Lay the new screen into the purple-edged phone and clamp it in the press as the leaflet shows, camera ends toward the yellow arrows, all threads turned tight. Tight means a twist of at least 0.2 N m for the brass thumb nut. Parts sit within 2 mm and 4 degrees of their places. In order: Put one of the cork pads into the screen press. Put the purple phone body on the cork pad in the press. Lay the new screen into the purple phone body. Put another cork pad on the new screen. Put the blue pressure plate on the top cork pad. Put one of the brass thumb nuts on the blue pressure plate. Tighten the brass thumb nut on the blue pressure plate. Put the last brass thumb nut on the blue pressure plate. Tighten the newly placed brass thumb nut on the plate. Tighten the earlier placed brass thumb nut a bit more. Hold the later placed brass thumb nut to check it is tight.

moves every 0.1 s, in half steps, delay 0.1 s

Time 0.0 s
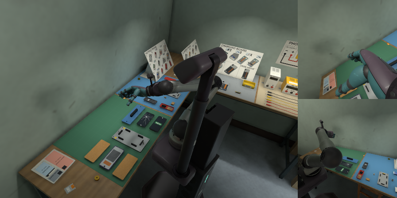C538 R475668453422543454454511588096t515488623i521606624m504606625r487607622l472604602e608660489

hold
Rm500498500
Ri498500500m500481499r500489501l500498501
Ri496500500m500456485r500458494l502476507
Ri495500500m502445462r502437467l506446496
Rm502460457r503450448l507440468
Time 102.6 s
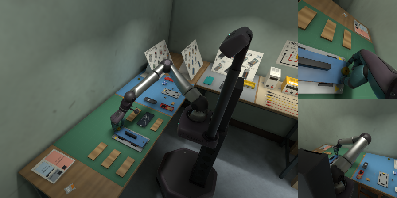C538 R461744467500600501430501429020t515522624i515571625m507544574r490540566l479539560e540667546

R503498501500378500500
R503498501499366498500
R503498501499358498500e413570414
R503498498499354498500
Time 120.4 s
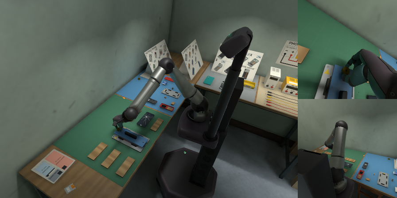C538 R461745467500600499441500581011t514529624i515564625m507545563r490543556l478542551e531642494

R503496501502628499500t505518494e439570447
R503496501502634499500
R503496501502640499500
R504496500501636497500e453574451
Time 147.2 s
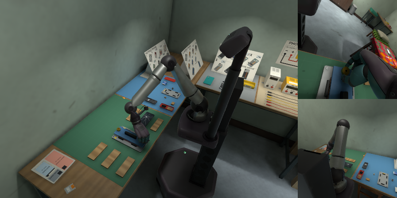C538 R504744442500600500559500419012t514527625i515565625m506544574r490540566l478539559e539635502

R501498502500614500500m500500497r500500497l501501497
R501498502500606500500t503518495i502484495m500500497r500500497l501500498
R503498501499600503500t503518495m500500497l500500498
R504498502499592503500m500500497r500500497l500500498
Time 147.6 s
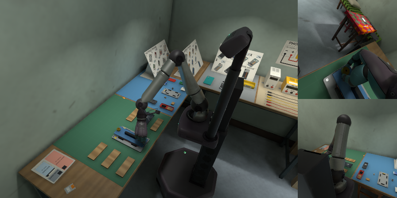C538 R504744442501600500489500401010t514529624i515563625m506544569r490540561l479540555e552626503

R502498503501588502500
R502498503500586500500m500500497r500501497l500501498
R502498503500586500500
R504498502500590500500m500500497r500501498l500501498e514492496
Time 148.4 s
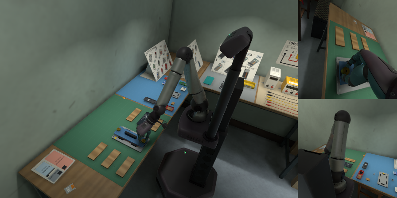C538 R504744442500600499408500461010t514529624i515563625m507544564r490541557l478541552e558622500

R504498502502600499500
R503498501502598499500r499502499
R503498501502600499500
R503498501502602499500
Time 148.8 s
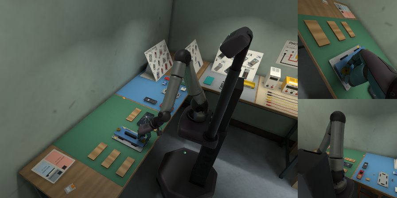C538 R504744442500600499400500510010t515529624i515564625m507545563r490542556l478542551e554623494

R503498501502604499500
R503498501502612499500
R503498501502618499500
R503498501502628499500
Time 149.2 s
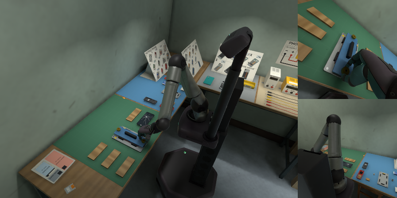C538 R504744442500600499423501564010t515529624i515564625m507545563r490543556l478542551e546628485

R503498501502634499500
R503498501502640499500
R503498501502634499500
R503498501502596499500
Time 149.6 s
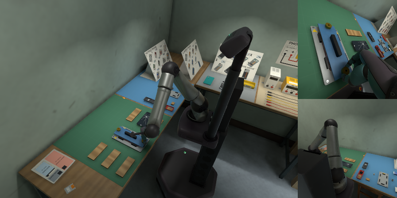C538 R504744443500600499488501599010t515529624i515564625m507545563r490543556l478542551e537636478

R503498501500554500500
R503496501500520500500
hold
hold
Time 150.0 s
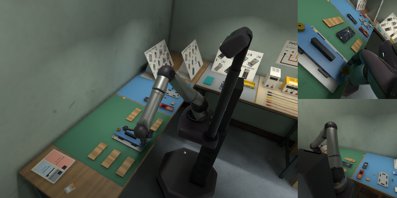C538 R504744442500600500530500595010t515529624i515564625m507545563r490543556l478542551e532640477

hold
R503498501t501509498i501492498
R503498501500498500500t500499500i500499500
Rt500498500i500502500
R503498501500488500500t500496500i500504500
R503498501498452501500t500495500i500506500m500500502r500499502l500499501
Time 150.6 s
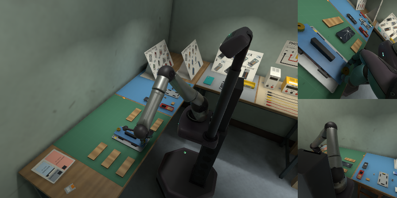C538 R504744442500600500529500596015t515526625i515566626m507545563r490543556l478542551e533640477

R503498501498410501500m500501504r501496504l501498505
R503498501500380500500t500498500m500500506r500499505l500499503
R503498501501366502500m500500506r500499503l501498505
R502498499501364502500m500499504r500501504l501499504
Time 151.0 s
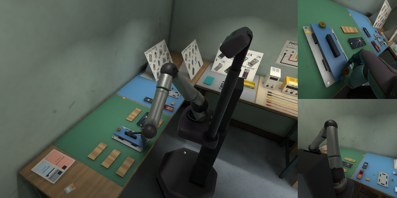C538 R504744443500600500471500596021t515522625i515571626m507545569r490541560l478540555e538634479

R503496501501368502500m500500502r500500504
R504496500500378500500m500500502
R504498500500386500500r500500502l500500502
R504498500500394500500
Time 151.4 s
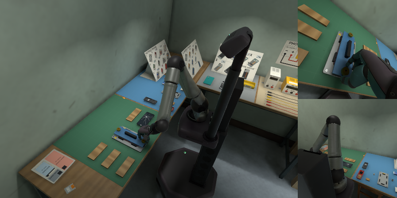C538 R504744442500600500415500553021t515522625i515571626m507545572r490541564l479539559e547627487

R504498502500398500500m500500501r500499501
R504498502498402501500r500499501
R504498502498404501500m500499501
R503498501498404501500
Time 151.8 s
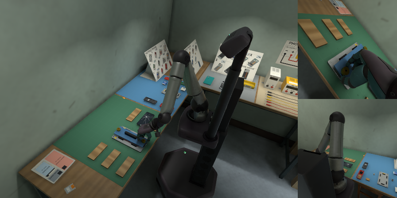C538 R504744442500600500400500499020t515522625i515571626m507544573r490540566l479539560e555623495

R503498501498404501500m500499501
R504498502498402501500
R502498503500400500500
R500498504500402500500
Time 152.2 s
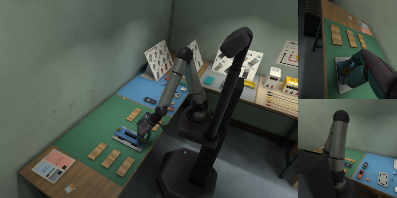C538 R504744442500600501416500446020t515522625i515571626m507543574r490540566l479539560e559622501

R499498503497406499500
R500498504497410499500e480510502
R500498504499414498500
R502498503500414500500
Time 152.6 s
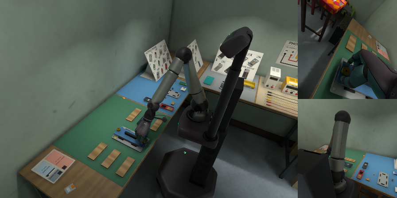C538 R504744442500600500455500411020t515522625i515571626m507543574r490540566l479539560e557623501

R501498502500412500500
R502500503499408498500
R502500503499402498500
R502500503500396500500
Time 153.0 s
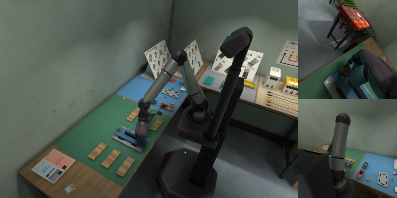C538 R504744442500600500499500400020t515522625i515571626m507543574r490540566l479539560e552626502

R504498502500388500500
R503498501500380500500
R501498502502378499500e430552467
R501500502502410499500
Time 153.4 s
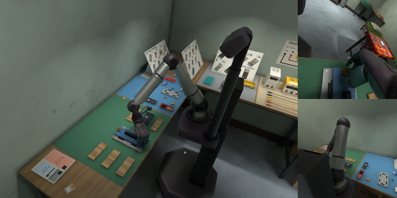C538 R504744442499600499560500420020t515522625i515571626m507543574r490540566l479539560e541633502

R501498502502450499500
hold
R503498501
hold
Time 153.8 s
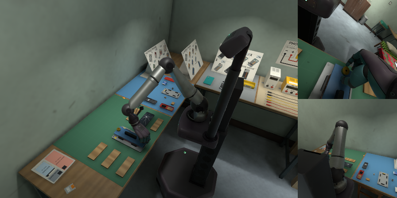C538 R504744443500600500581500442020t515522625i515571626m507543574r490540566l479539560e535638498

hold
Rt501506500i500494500
R503500501500502500500
Rt500506500i500494500
R502500499500510500500t500505500i500494500
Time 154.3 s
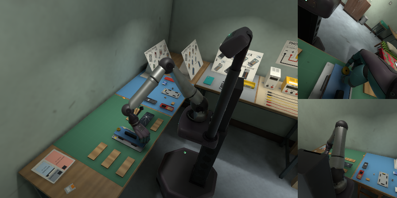C538 R504744442500600500581500441013t515527625i515566626m507543574r490540566l479539560e534638498

R502500499500548500500t500503499i500495499
R502498499500588500500t501510497i502489497m500500498r500500498l500500498
R503498501500614500500t501517495i502484495m500500497r500500497l501500497
R501498502500620500500t502518494i503484494m500500497r500500497
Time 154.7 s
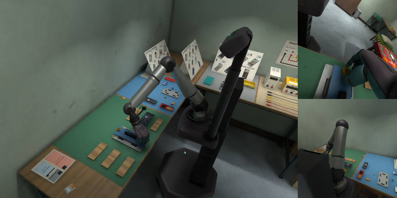C538 R504744442500600500560500420011t515528624i516564626m507543573r490540565l478539559e540634501

R501498502500616500500t502519494i502483494m500500497r500500497l501501497
R501498502498610501500m500500497r500500497e567454500
R504498502499602503500m500500497r500500497l500500498
R504498502501596502500t502519495m500500497r500500497l500500498
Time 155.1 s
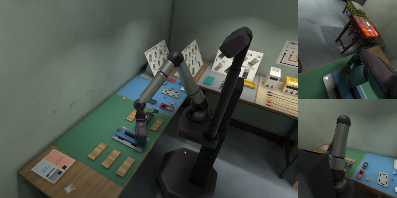C538 R504744442501600500506500400010t515528624i515563625m507544569r490540561l479540556e548628503

R504498502501590502500
R504498502500586500500m500500497r500501498l500501498
R503498501500582500500
R503498501500582500500m500500497r500501498l500501498
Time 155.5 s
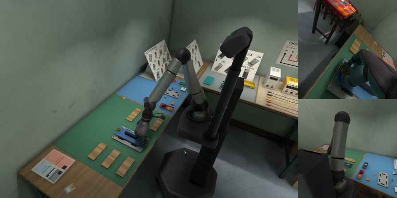C538 R504744442501600500449500414010t515528624i515563625m507544566r490541558l479541553e558623501

R503498501501588502500
R503498501501596502500
R503498501501602502500m499502499r499501499
R503498501501606502500
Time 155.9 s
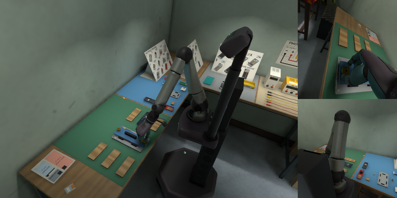C538 R504744442501600500417501444010t515529624i515563625m507544563r491541557l478541551e559622502

R504498500501606502500
R504498500501604502500
R504498500500602500500
R503498501502602499500
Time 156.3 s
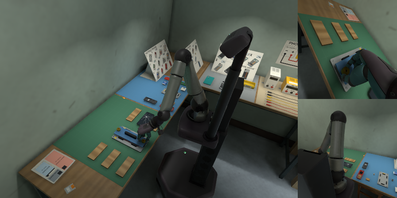C538 R504744442500600499400500508011t515529624i515564625m506545562r490542556l478541551e553624492

R502498499502604499500
R503498498502608499500
R503498498503616501500
R502498499502624499500
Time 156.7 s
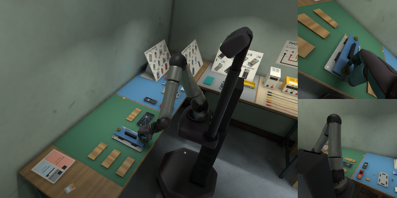C538 R504744442500600499418501557011t515529624i515564625m506545562r490542556l478541551e547627486

R502498499502632499500
R502498499502638499500
R502498499502640499500
R502498499502642499500
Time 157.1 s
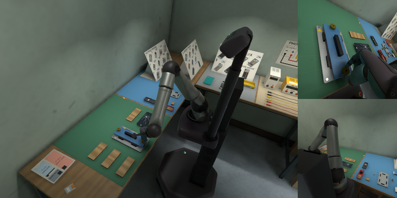C538 R504744442500600500488500599011t515529624i515564625m506545562r490542556l478541551e535637477

R502498499500642500500
R502498499500634500500
R502498499500596500500
R502496499500554500500
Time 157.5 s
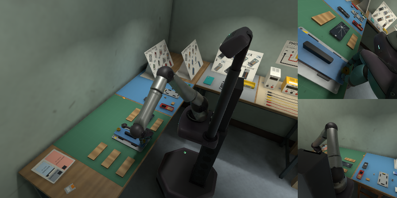C538 R504744442500600500555500584011t515529624i515564625m506545563r490542556l478541551e531642477

hold
hold
R503498501
hold
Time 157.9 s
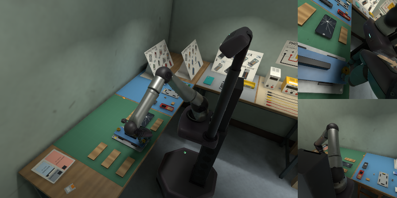C538 R504744442500600500573500568011t515529624i515564625m506545563r490542556l478541551e529643479

Rt501509498i502491498
R503498501500498500500t500501500i500500501
R503498501500496500500t500498500i500502500
Rt500496500i500504500
R503498501500474500500t500494500i500506499m500500502r500499502l500499502
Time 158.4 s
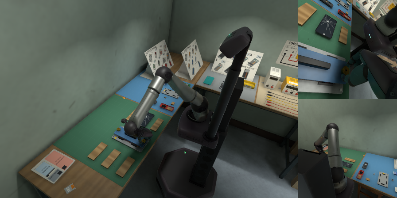C538 R504744442500600500572500569014t516527625i515567626m506546563r490542556l478541551e529643479

R503498501500432500500m500498506r500499506l500499504
R503498501500394500500i500502500m500500506r500499505l500499503
R503498501500372500500t499500500m500500506l501499505
R503498501500366500500i500499500m500499505r500500502
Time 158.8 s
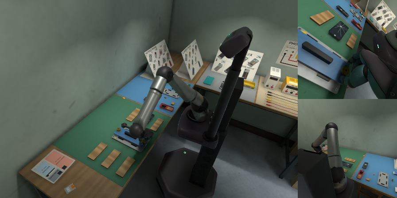C538 R504744442500600500532500595021t516522625i515572626m506545569r490540561l478540556e532640477

R502498499500362500500r500500502l501499503
R502498499501364502500m500499503r500500502l500500502
R503496501501366502500r500500502
R503496501501370502500r500500502
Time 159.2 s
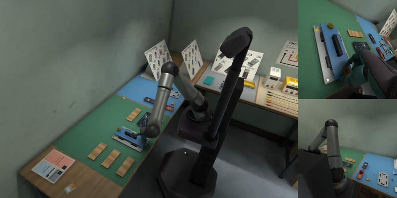C538 R504744442500600500456500590019t515523625i515571626m506543573r490540564l478539559e539633481

R504498500500378500500r500500502
R504498500500386500500
R505498501500394500500
R505498501498400501500
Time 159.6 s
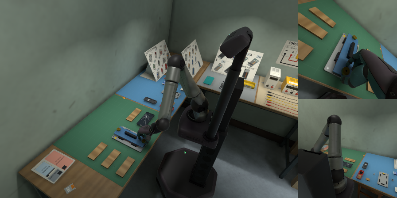C538 R504744442501600501409500542019t515523625i515571626m506543573r490540566l478539559e548627489

R504498502498404501500
R504498502498406501500
R504498502498408501500
R504498502498408501500
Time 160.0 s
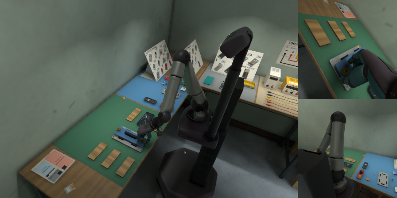C538 R504744442500600501401500489019t515523625i515571626m506543573r490540566l478539559e556623497

R502500503499406498500
R501498502499404498500
R499498503497402499500
R499496503497404499500
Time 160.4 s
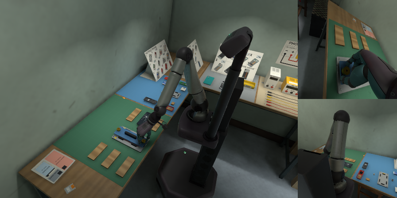C538 R504744442501600501417501444019t515523625i515571626m506543573r490540566l478539559e559622501

R500498504497410499500
R502498503497414499500
R502498503499416498500
R502498503500416500500
